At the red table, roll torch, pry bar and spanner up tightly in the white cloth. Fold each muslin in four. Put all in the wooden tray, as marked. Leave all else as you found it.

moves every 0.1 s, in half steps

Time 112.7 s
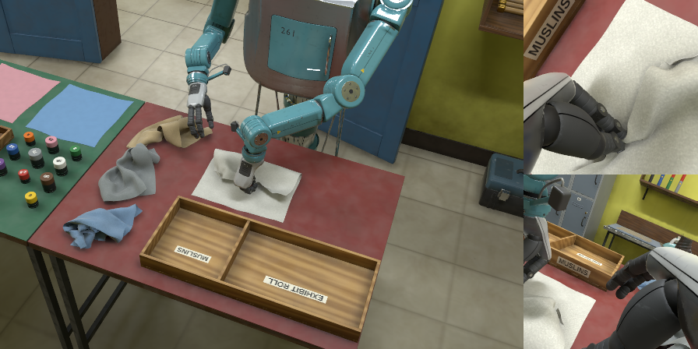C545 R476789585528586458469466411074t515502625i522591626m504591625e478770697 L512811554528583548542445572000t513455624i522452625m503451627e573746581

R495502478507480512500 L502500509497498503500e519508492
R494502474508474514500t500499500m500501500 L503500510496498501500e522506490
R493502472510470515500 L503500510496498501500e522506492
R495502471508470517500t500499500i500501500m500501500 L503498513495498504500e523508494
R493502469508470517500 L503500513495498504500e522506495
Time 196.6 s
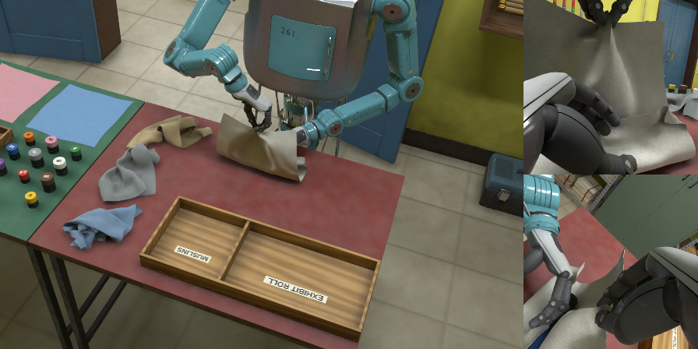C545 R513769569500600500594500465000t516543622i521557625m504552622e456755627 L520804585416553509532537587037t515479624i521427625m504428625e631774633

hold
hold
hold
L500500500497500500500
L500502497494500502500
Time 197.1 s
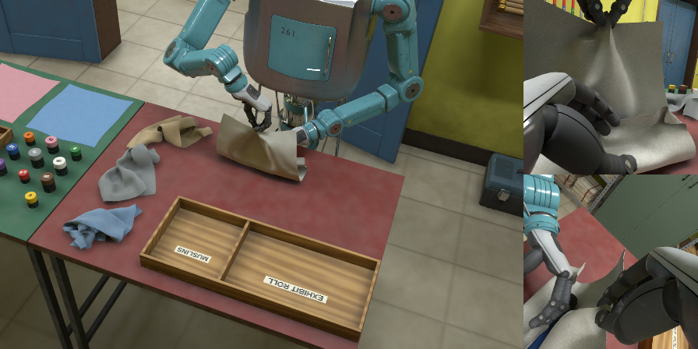C545 R513769569500600500594500465000t516543622i521557625m504552622e456755627 L520804585416553508532538587037t515479624i521427625m504428625e631774634

L499504496490500503500
L498504494488500504500
L498504494488500504500
L497500493488500504500
L497498493490500503500
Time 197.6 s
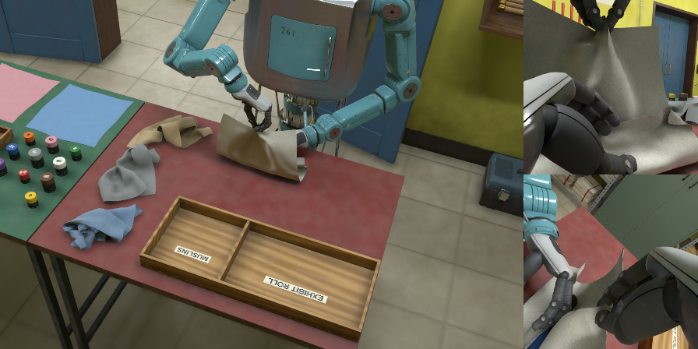C545 R513769569500600500594500465000t516543622i521557625m504552622e456755627 L519804583414550503530548582037t515479624i521427625m504428625e629774634

L498496491494500502500
L498498494496500501500
L500500497
hold
Lm500499500
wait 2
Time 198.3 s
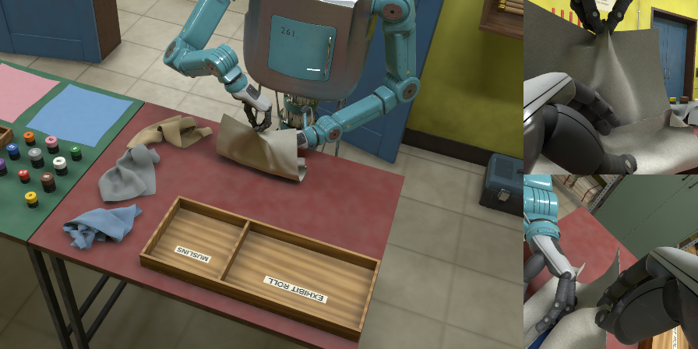C545 R513769569500600500594500465000t516543622i521557625m504552622e456755627 L519804582413550501530550581037t515479624i521427625m504427625e628774633

R503500510
R506502521498498501500
R510504528494498502500
R511504532493500503500
R513506536493500503500
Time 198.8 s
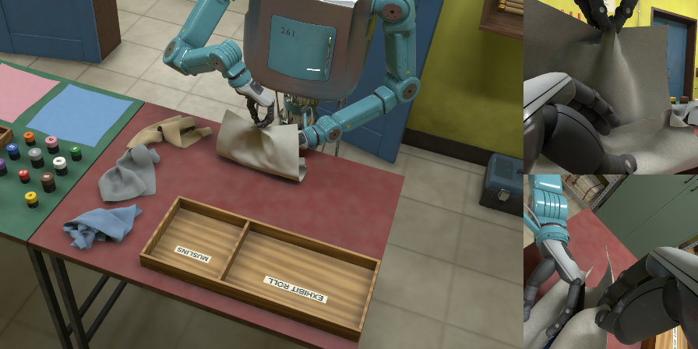C545 R515770575498600495594500465000t516543622i521557625m504552622e455757631 L519804582413550501530550581037t515479624i521427625m504427625e628774634

R515508537493498503500
R515510537490500503500
R513514538490500503500
R513516538490500503500
R513518536493500503500
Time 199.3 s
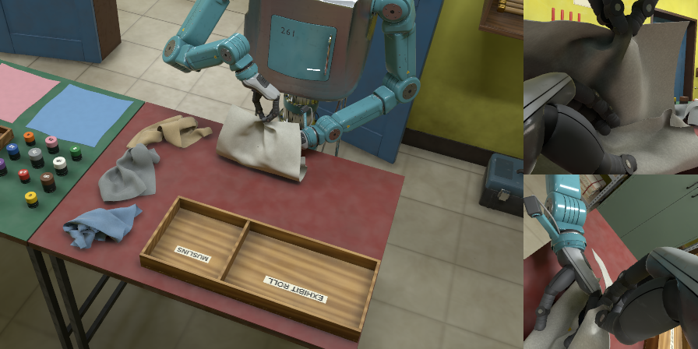C545 R519774585495599486594500465000t516543622i521557625m504552622e453760639 L519804582413550501530550581037t515479624i521427625m504427625e628774633

R512520531493500503500
R511520530493500503500e505516535
R509518527494498502500
R506514521496498501500
R504508512
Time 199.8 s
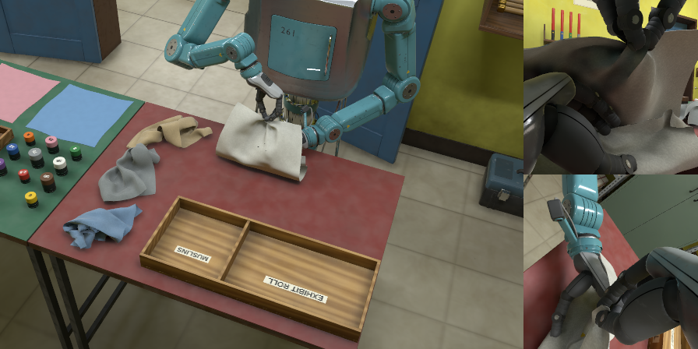C545 R521778591493598481594500466000t515543622i521557625m504552622e454764647 L519804582413550501530551581037t515479624i521427625m504427625e628774634

hold
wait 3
Lm500500501
R500502500
R501508502498502501500 L503500497
R501514504497502503500 L509500498
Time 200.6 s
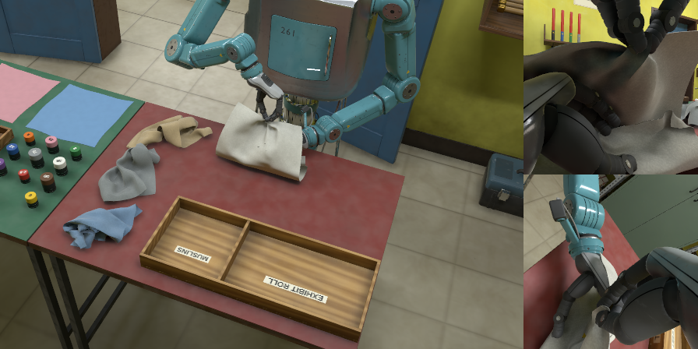C545 R521779591493598480594500466000t515543622i521557625m504552622e454764648 L519804582413550501530551581036t515479624i521427625m504428626e628774634

R501516507 L515500496
R503520510496500501500 L523502494m499499499
R504522515494500502500 L529502492
R505522519 L534500491
R505522519496500501500 L538500490
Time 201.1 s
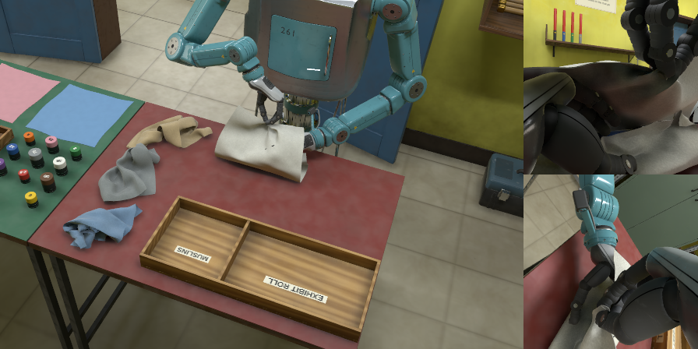C545 R522784594491597477594500465000t515543622i521557625m504552622e454765654 L525804580413550501530550581036t515479624i521427625m504428625e634773632

R505524519 L538500490
R505524516500500500500 L537500488m500498500
R504520515 L532502489
R504518512 L529502492m501499500
R502512509 L521500494
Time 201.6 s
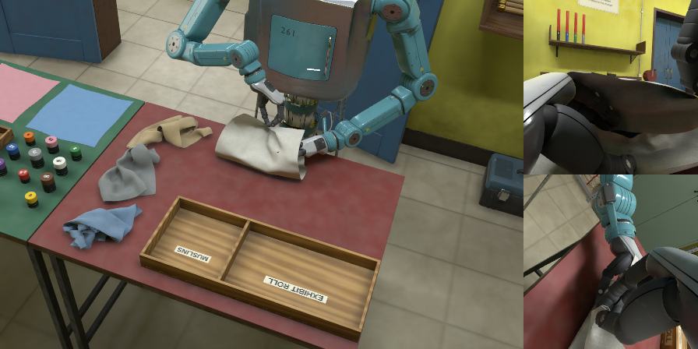C545 R523790598491597476594500465000t515543622i521557625m504552622e454766660 L535804577413550501530550581037t515479624i521427625m504426625e641769630

L510500497
R500502500
hold
Lm500501500
hold
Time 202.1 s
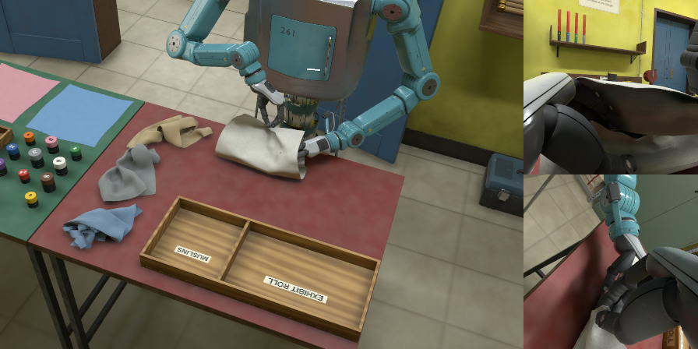C545 R523791599491597476594500465000t515543622i521557625m504552622e454766661 L536804577413550501530551581037t515479624i521427625m505427625e642769630

R499498498
R497488493 L500498500m499501500
R496478485502500499500 L501494502503500500500
R495470478504500499500 L501490502504500499500
R491466473506500498500 L501488502504498499500
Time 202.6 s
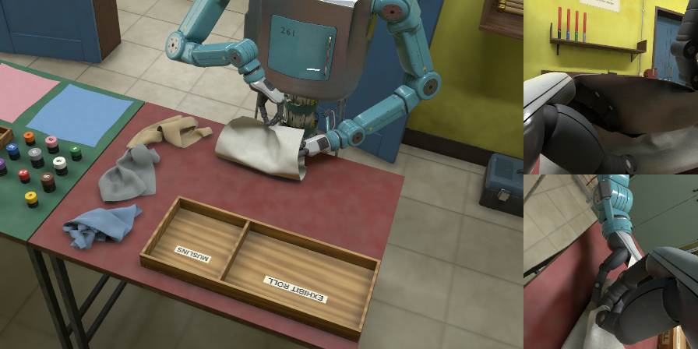C545 R522786595491597478594500465000t515543622i521557625m504552622e454766656 L536803577413550502530549582036t515479624i521427625m504428625e643768630

R490462469506500498500 L501484504504498499500
R488462466506500498500 L499482506506500498500
R487464462510500497500 L501478504506500498500
R485466459512500496500 L501476507506500498500
R483468457512500496500 L498476514
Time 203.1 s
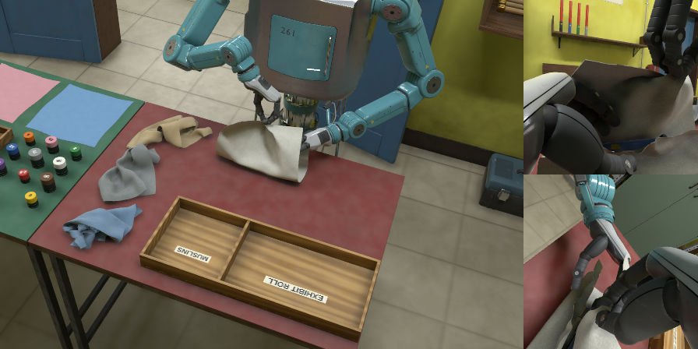C545 R519777586495599486594500465000t515543622i521557625m504552622e453762644 L536798579414551504531544584036t515479624i521427625m504428625e645767631

R483470457512500496500 L497478518506500498500
R486474460512500496500 L494482528507500497500
R487478462509500495500 L492486538510500497500
R489484468507500497500 L490492544512500496500
R489488470507502497500 L486498547513500494500
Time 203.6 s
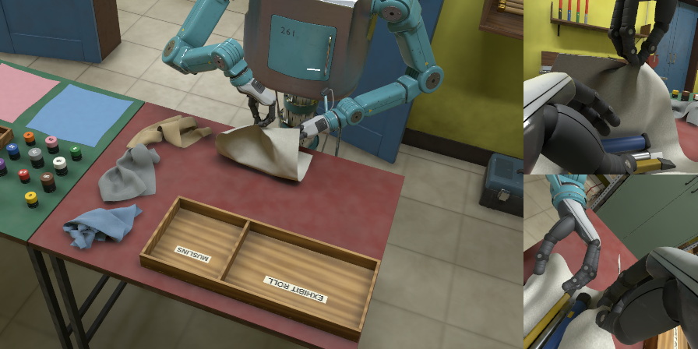C545 R516771576498600495594500465000t515543622i521557625m504552622e454757633 L534794588416554508532536588036t515479624i521427625m504428625e646767637

R490492475506502498500 L485504545512502496500
R491492479504500499500 L484510544510502497500
R493494485 L486520540509500498500
R497494490502500499500 L485524535506500498500
R498496491502500499500 L485530530506500498500
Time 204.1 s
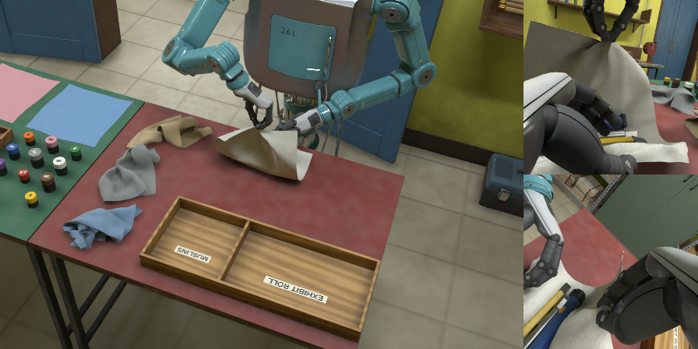C545 R514769572500600499594500465000t515543622i521557625m504552622e455755629 L530798599418555513533528590036t515479624i521427625m504428625e642768645

Re508502494 L485532523
R497498497 L487532516
R499498498 L489530512
R500496500 L491528508
L493522503
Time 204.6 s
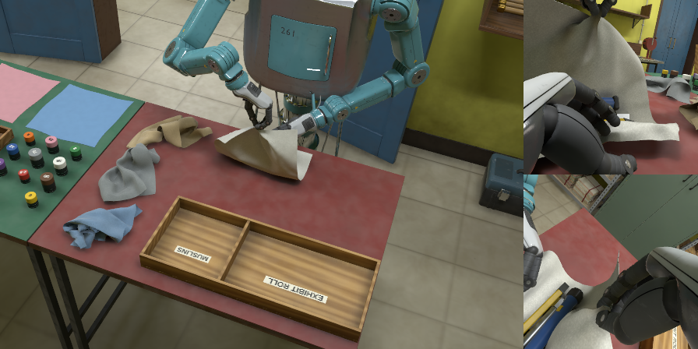C545 R514769571500600499594500465000t515543622i521557625m504552622e455755628 L527806602418555514533526591036t515479624i521427625m504428625e637769648

L496514501502500499500
hold
hold
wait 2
L504496502
L508494507500502503500
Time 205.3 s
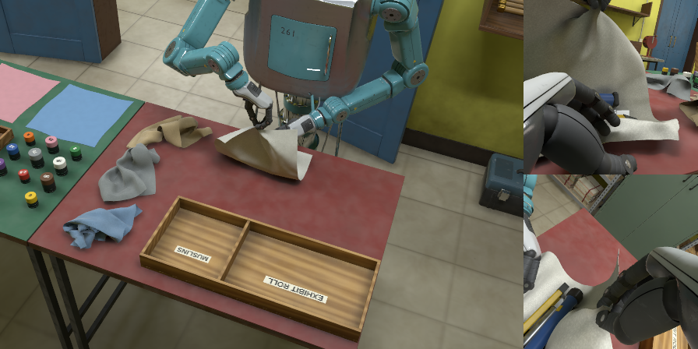C545 R514769571500600499594500465000t515543622i521557625m504552622e455755628 L527807603418555514533525591036t515479624i521427625m504428625e637770648

L510494510501502504500
L512496511501502504500
L511500514501502504500
L510502515
L508506514
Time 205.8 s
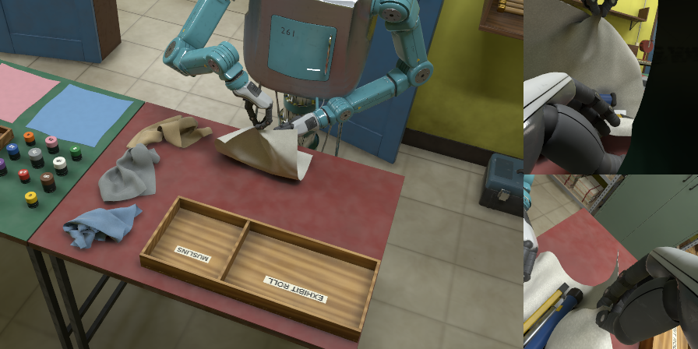C545 R514769571500600499594500465000t515543622i521557625m504552622e455755628 L530806606416552516534526590036t515479624i521427625m504428625e640768649

L508506509
L505504506
hold
hold
hold
